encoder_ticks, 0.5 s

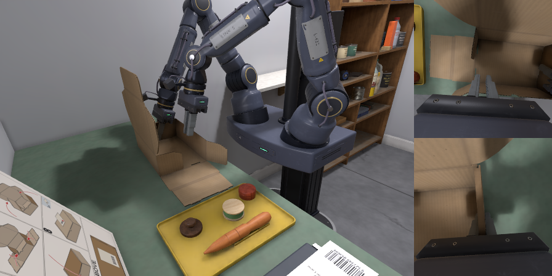R joints -7 26 -11 119 -55 17 48, 473 -235 802, 39 -2 -92, -6 -100 0, 9. L joints -43 34 -8 101 -27 48 50, 444 -12 894, 25 -1 -97, -4 -100 0, 13. Torso joints 416. Base. Camera 768 624 1205, -47 -77 -43, -83 55 -6
1966,2347,1920,3405,1424,2244,2592,9,1563,2436,1962,3192,1741,2598,2616,13,416,0,0,2048

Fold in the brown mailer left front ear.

1950,2357,1891,3411,1395,2221,2621,8,1532,2310,1953,3432,1726,2534,2677,0,415,0,0,2048
